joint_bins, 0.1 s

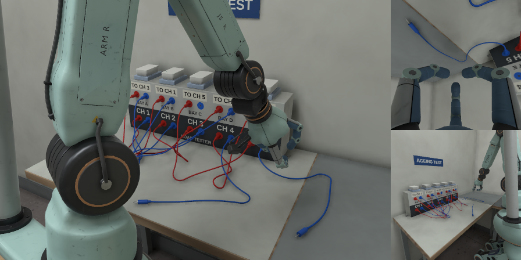R joints 19 -1 142 -12 -5 -34, 379 -147 157, 52 -21 -83, 78 50 36, 26, tips 0 -21 133, 18 10 132, -19 11 133. Torso joints 218. Base. Camera -275 -399 546, 71 56 -43, 61 -79 -3

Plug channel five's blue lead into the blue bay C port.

133 133 115 136 154 90 48 128 128 128 128 128 128 128 128 128 128 128 128 128
